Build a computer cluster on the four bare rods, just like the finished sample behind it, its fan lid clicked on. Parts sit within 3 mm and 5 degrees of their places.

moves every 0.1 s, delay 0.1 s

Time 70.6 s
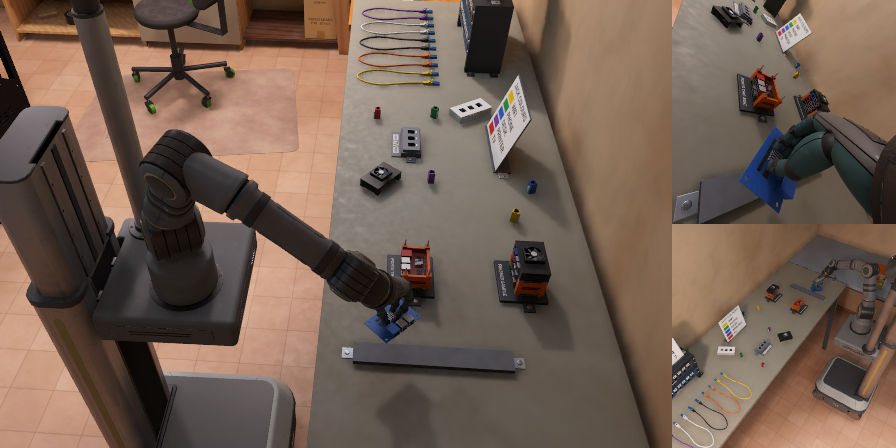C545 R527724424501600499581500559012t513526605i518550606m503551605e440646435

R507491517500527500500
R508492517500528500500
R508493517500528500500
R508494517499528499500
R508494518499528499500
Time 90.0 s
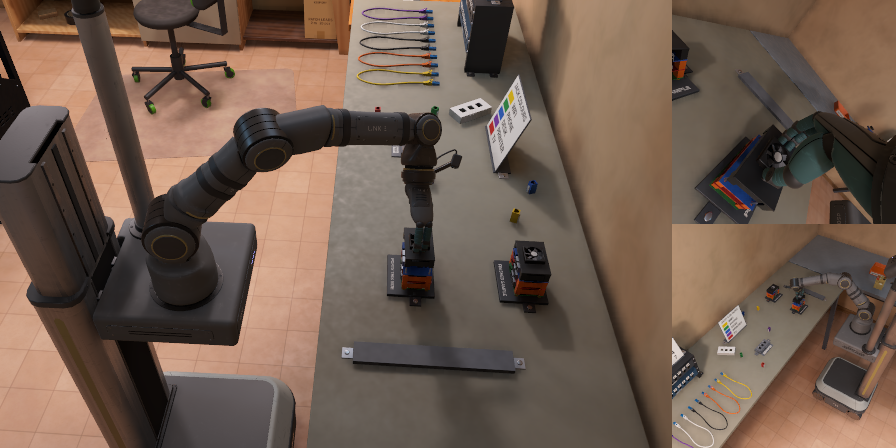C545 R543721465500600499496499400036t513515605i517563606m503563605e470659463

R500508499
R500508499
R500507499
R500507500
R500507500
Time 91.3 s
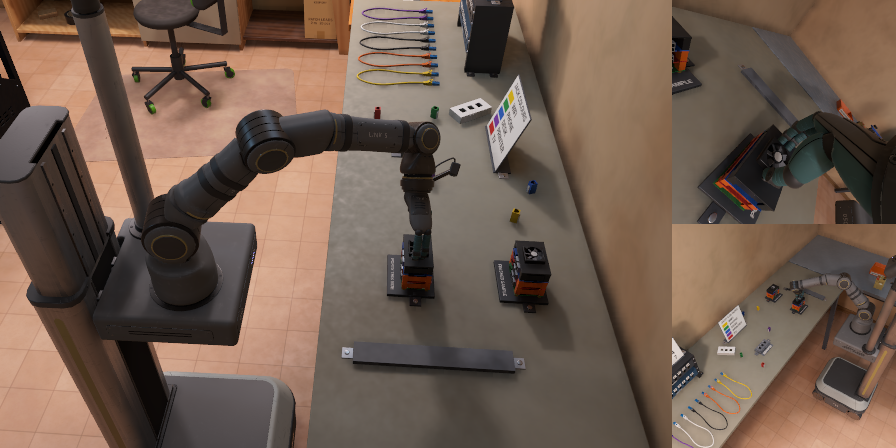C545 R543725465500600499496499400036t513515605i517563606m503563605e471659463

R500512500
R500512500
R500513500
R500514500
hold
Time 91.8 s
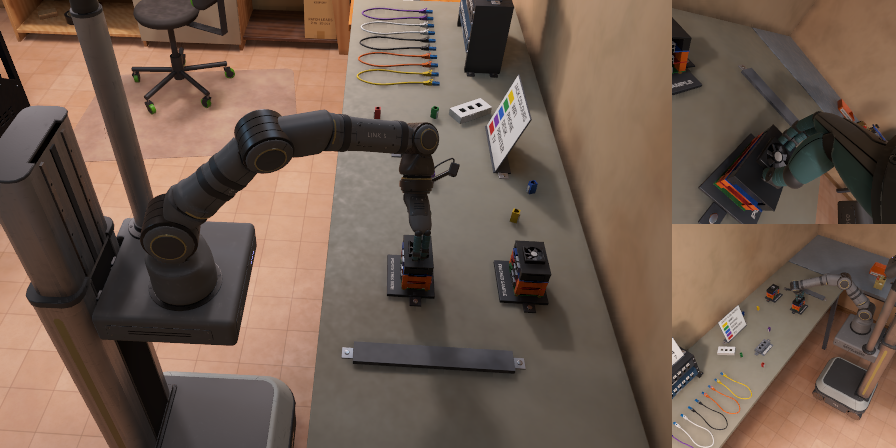C545 R543726465501600499496499400036t513515605i517563605m503563605e471659463

hold
R500509500
R500505500
R500502500
R500500500
R500499500
hold
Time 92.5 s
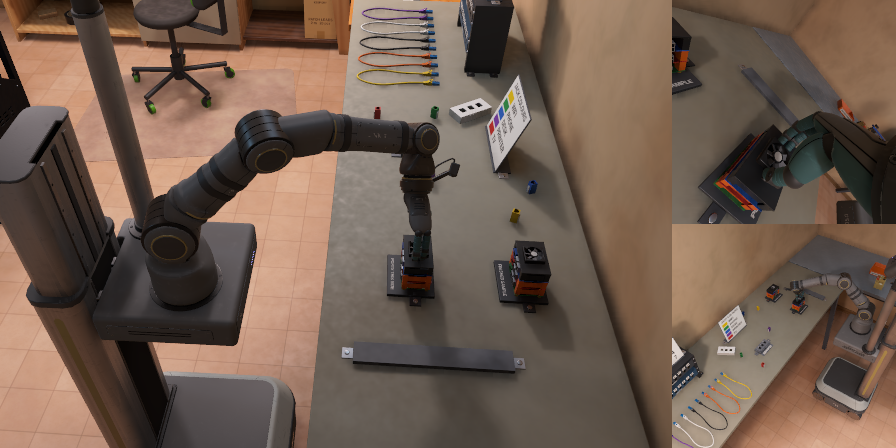C545 R543726465500600499496499400036t513515605i517563605m503564605e471659463

R500499500
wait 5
R499499500
hold
hold
hold
hold
R500498500
hold
hold
hold
Rt500507499i500494499m501496499
R500496500t500502500i500498500m500499500
R499488500t500499500i500501500m500501500
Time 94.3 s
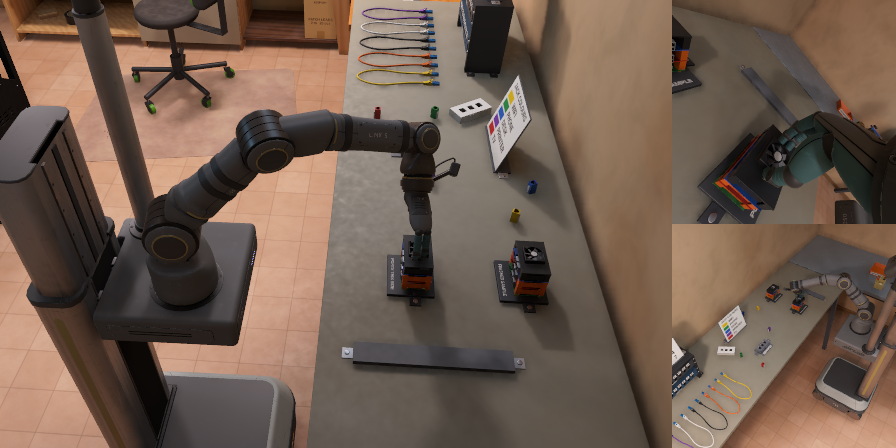C545 R543725465500600499496499400036t513516605i517564606m503564605e471659463

R499478500t500499500i500501500
R499465500t500498500i500502500m500502500
R500457499t500495500i500504500m500505500
R500455499t500490500i500509500m500510500
R500458499t500488500i500511500m500512500
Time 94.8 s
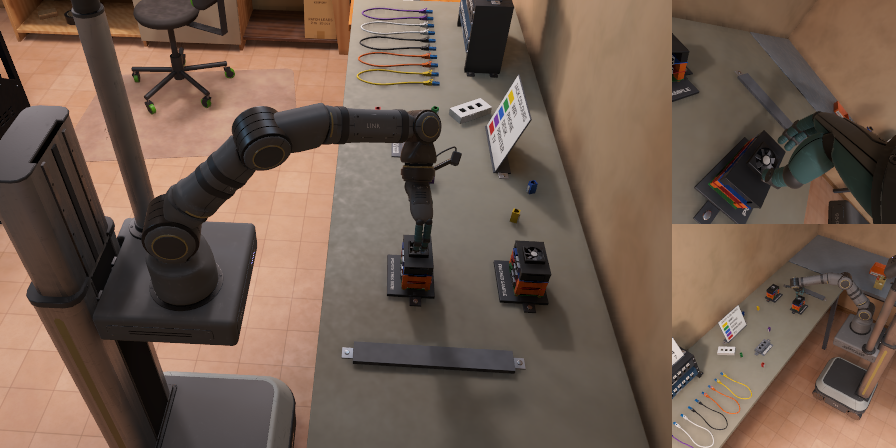C545 R543717466500600499497499400041t513513605i518566606m503567605e469658464

R500470499m500508500
R500482499
hold
Rm501500500
hold
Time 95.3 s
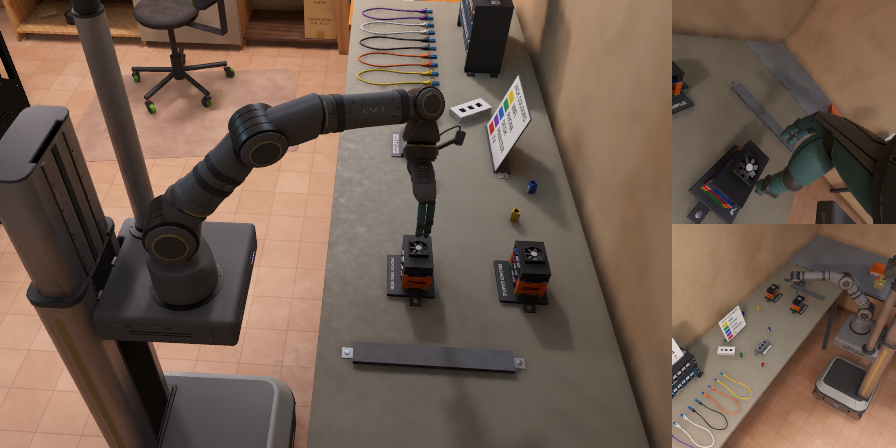C545 R543706466500600499496499400063t513501605i518577606m503577605e468657464

hold
hold
hold
hold
hold
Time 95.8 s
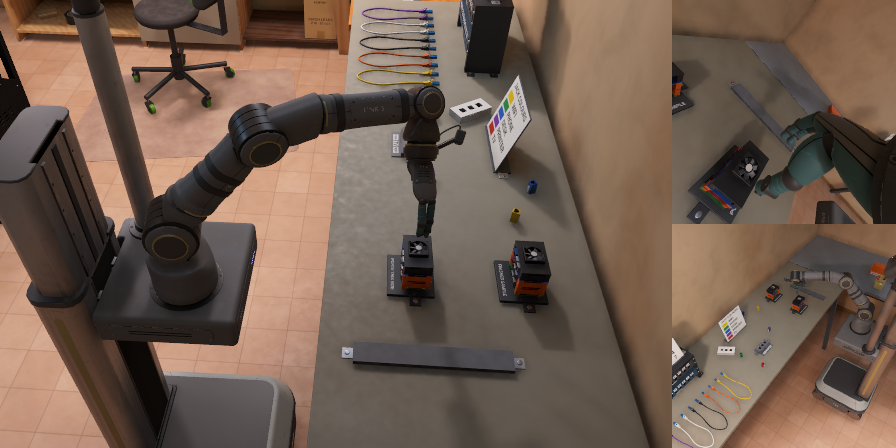C545 R543706466500600499496499400064t513501605i518577606m504577605e468657464

hold
hold
hold
hold
hold
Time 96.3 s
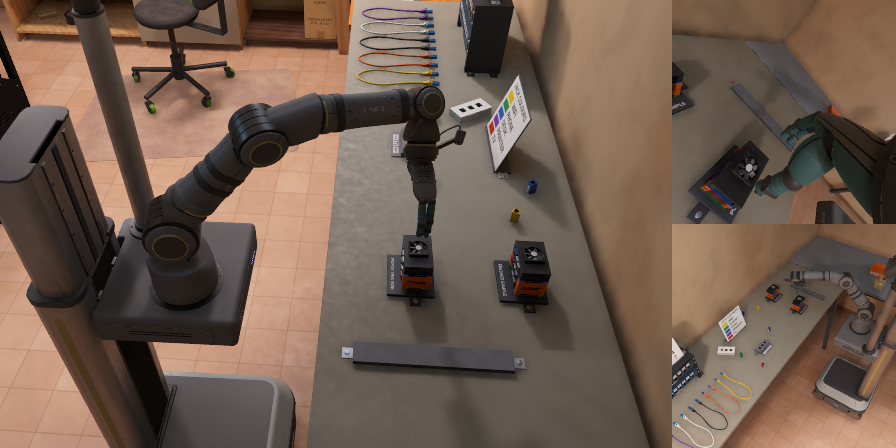C545 R543706466500600499496499400064t513501605i518577606m504577605e468657464

done
